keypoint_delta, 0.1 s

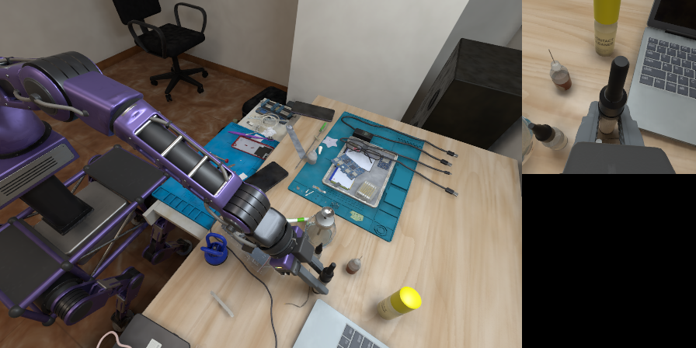R 142 527 155, 65 71 -28, -38 0 -92, 19. Camera 1343, 2 77 64, 100 -3 0

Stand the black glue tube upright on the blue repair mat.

R499494500499500495503500504
